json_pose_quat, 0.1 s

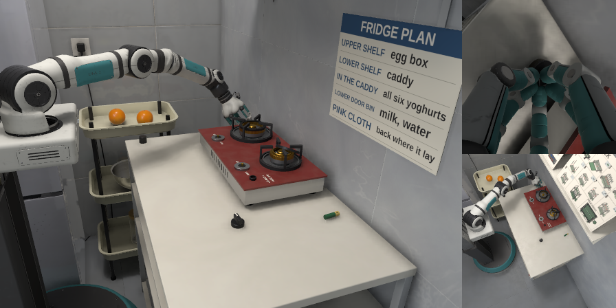R 828 328 31, 53 -22 -82, -13 -98 17, 10, tips 0 -13 146, 14 -4 146, 9 13 144, -5 8 147, -9 -3 145. Base. Camera 236 -1107 626, 31 85 -42, 94 -34 2
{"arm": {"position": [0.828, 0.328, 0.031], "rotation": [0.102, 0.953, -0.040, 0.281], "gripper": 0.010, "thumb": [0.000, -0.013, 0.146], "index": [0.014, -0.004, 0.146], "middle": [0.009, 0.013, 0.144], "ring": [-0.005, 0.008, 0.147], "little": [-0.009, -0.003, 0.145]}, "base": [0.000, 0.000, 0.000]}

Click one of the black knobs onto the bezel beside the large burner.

{"arm": {"position": [0.818, 0.329, 0.029], "rotation": [0.102, 0.954, -0.040, 0.279], "gripper": 0.000, "thumb": [0.000, -0.010, 0.144], "index": [0.008, -0.002, 0.143], "middle": [0.008, 0.012, 0.143], "ring": [-0.002, 0.003, 0.143], "little": [-0.005, -0.001, 0.144]}}
